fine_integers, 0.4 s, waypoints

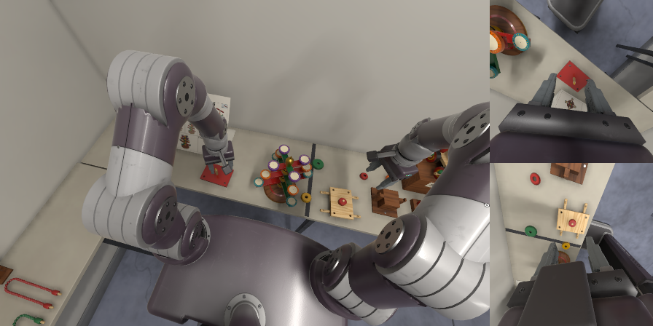R 401 -328 263, 0 0 -100, -90 -44 0, 56. L 331 189 217, 0 0 -100, -45 89 0, 56. Base. Camera 7 16 863, 49 13 -86, 25 -97 0
40134,-32823,26281,-26671,16572,7,5601,33118,18904,21709,-7232,30570,7,5585,0,0,0

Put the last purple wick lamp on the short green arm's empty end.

done
